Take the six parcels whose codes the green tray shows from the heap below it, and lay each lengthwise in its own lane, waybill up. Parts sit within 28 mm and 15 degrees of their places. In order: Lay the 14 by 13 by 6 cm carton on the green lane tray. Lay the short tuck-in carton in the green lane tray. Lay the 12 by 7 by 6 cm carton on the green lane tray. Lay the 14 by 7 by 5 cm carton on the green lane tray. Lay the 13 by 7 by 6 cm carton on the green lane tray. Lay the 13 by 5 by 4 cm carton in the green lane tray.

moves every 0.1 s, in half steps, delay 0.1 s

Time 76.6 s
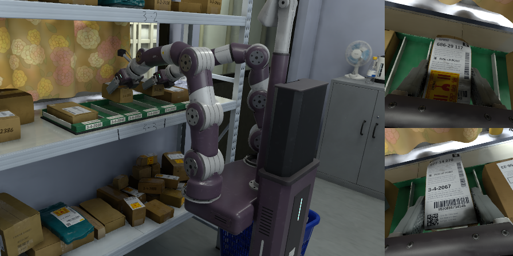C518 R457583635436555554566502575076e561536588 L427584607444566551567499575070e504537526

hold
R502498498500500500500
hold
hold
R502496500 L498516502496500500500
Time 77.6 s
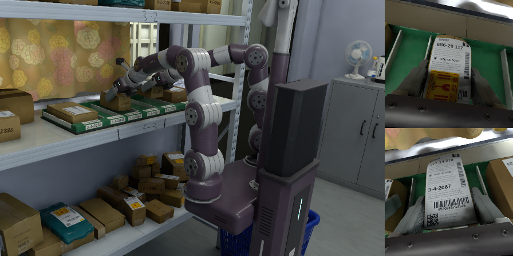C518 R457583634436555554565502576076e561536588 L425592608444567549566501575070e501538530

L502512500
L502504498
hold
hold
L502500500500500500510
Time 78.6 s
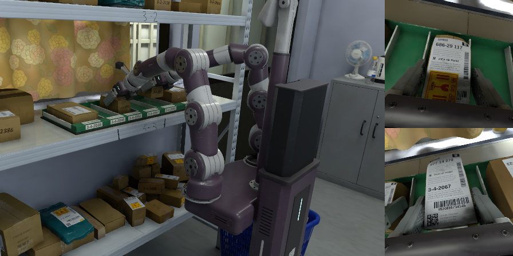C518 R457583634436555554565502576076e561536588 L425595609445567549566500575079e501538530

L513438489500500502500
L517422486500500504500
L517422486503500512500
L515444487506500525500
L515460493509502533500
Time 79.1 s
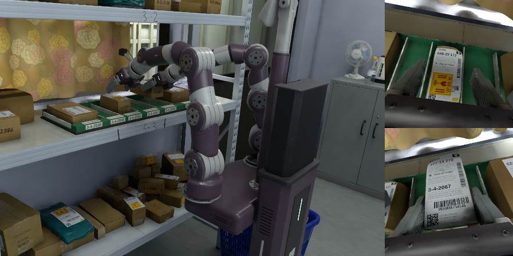C518 R457583634436555554565502576076e561536588 L428579606440563550566504575079e508536523

L516468496513508537500
L522472496513516533500
L529474495513524527500
L529476491512530521515
L526480484510534517500
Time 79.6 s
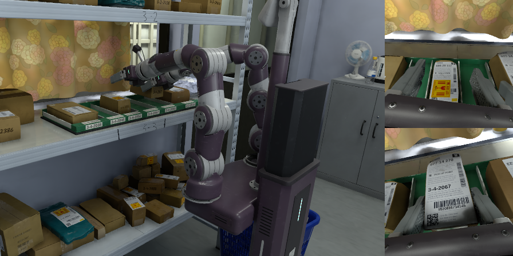C518 R457583634436555553565502576076e561536588 L433571605433538564573515567080e515536514

R493498489 L508484477508538517500
R479500472 L483492466508540519500
R462504454 L467502451506538519500
R451506441 L464510436502536520500
R457516450500500500500 L487522422492530517500
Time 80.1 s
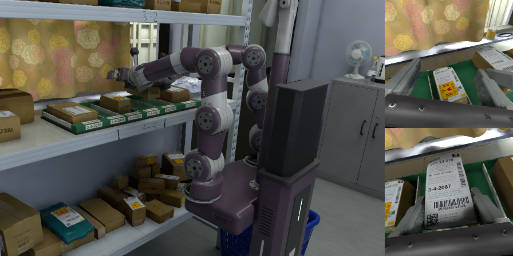C518 R451584627436555554565502576076e555537587 L431569595455523586588525540094e514535514

R471532471 L523534410479524514500
R487538491 L550540402469520507500
R496534502 L558544399466514497500
R498528504 L552548396469510485500
R498526504 L542550394472510473500
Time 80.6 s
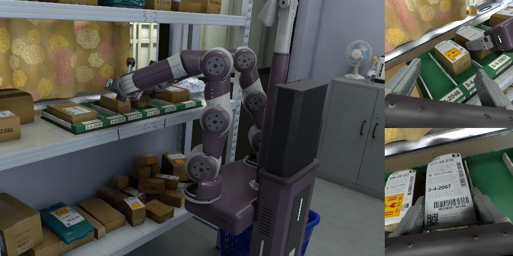C518 R445592622436555554565502576076e548540587 L440579570471539588593534515094e522535512

R500520502 L532550397477510466500
L521546402480510462500
L514538415483508464500
L508530432487506469500
L504520456492504479500
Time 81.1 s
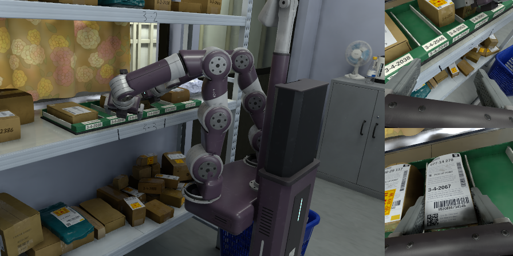C518 R444596623436555554565502576076e547540587 L447591545493558581600506504094e513535512

L500508480
hold
hold
hold
hold
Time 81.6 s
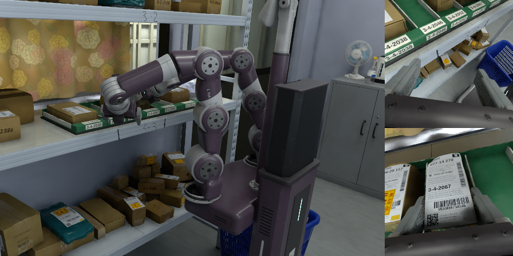C518 R444596623436555554565502576076e547540587 L447592541498560580600500502094e511535511

hold
R504496502 L502498502
hold
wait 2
R502498500500500500510
R502498500500500500509
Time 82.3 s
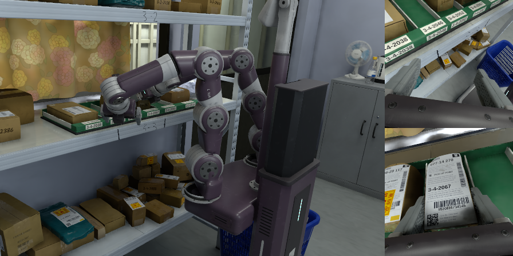C518 R444596623436555554565502576085e547540587 L447593541498560580600500502094e511535511

hold
hold
R504494500
R508474497
R513448493
R519428494504496500500
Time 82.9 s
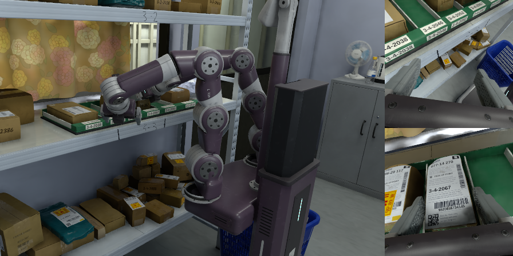C518 R445592622436555554565502576085e550539587 L447593541498560580600500502094e511535511

R524422498506492503500
R531436515509482509500
R537456534515474513500
R544472544519468516500
R548482545519468514500
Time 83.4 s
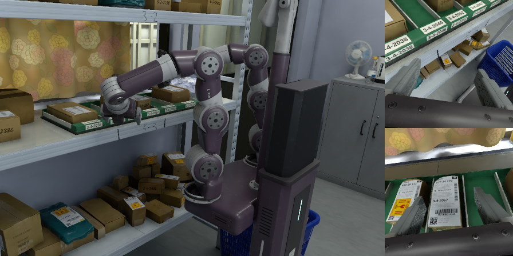C518 R452576626425545548553498585085e565535587 L447592541498560580600500502094e511535511

R549490539513472509500
R545496530510478503500e541508494 L502498500e500498500
R544498526508482501500e535522489 Le500496500
R546502526508482501509e529518489
R571500535508478499500e530498483
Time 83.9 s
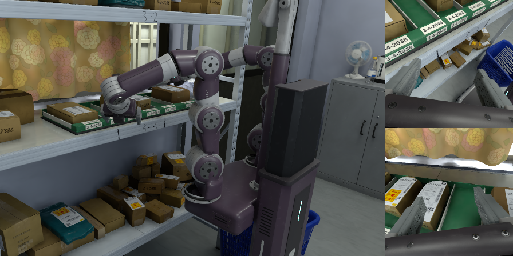C518 R464574635413536534533491594089e577538585 L447592541498560580600500502094e511534511

R602494544510472497500e529484473 Le498502500
R627494540503474492500e524486464
R634506531493482487500e510496463
R636510523487490485500e497496466
R637518521482496480500e486496477 Le502506500
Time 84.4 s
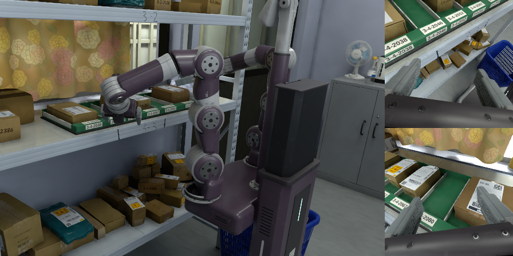C518 R495573645409539516512488599094e581535576 L447592541498560580600500502094e510534511

R633530521480498474500
R628544524481498470500
R620558524487496465500
R614576523492492461500
R599592515496484461500
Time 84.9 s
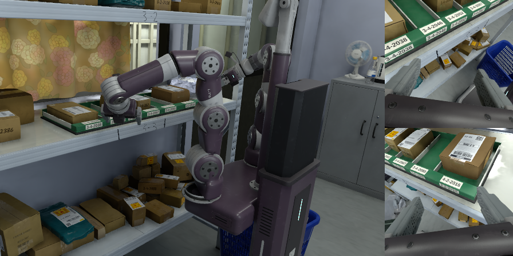C518 R529583650421561506507499600094e577534580 L447592541498560580600500502094e511535511

R584604506499478464500
R555594495500478474500
R529572487502480484500
R513544487501486492500
R505518494500494496500
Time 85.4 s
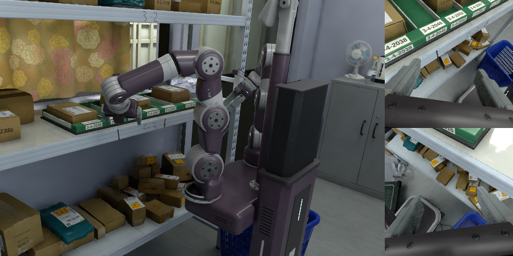C518 R545606649436577493489500599094e577534589 L447592541498560580600500502094e511535511

hold
hold
hold
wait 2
R498500500
hold
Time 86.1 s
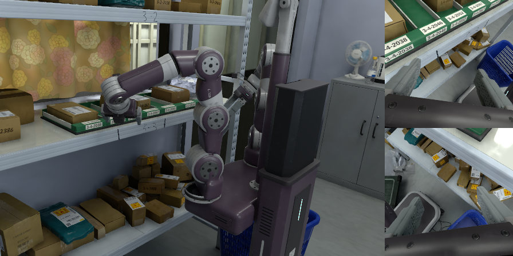C518 R545607649437577493488500599094e577534590 L447592541498560580600500502094e511535511

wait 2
R500500498 L500500500
R500506498e500506500 L500506500e500506500
R500514500e500514500 L500514500e500516500
R500524500e500524500 L500522500e500526500
R500532500e500534500 L502532500e500534500
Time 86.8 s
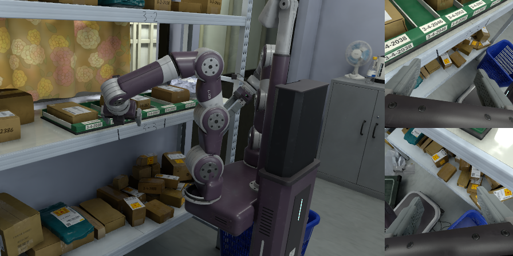C518 R545609649437577493488500599094e577537590 L447595541498560580600500502094e511538511

R500540500e500540500 L502540500e500540500
R500546500e500542502 L500548500e498542500
R500550500e500542504 L500550500e496542500
R500546500e500542502 L500546500e498542500
R502540500e500542500 L500540498e500542500
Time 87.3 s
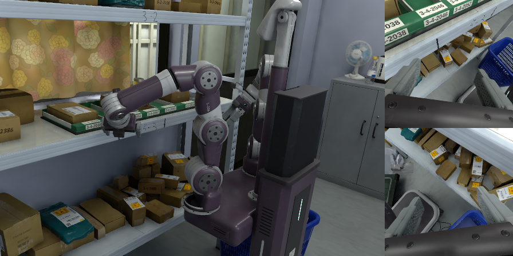C518 R545621649437577493488500599094e577548590 L447607541498560580600500502094e510549511

R502538500e500540498 L500538498e500540500
R500540500e500540500 L500540500e500540500
R500540500e500540500 L500540500e500540500
R500540500e500540500 L500540500e500540500
R500538500e500540500 L500538500e500540500
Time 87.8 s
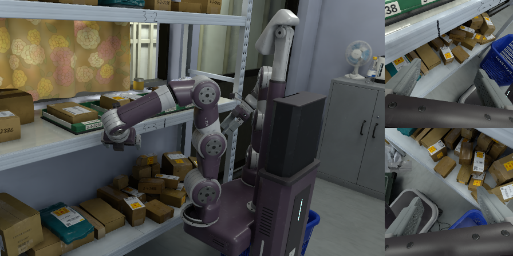C518 R545632649437577493488500599094e577559590 L447617541498560580600500502094e510560511

R500538498e500540498 L502538500e500540500
R500538498e500540498 L502538500e500540500
R500538500e500540500 L500538498e500540500
R500538500e500540500 L500538500e500540500
R502540500e500540502 L500540500e498540500
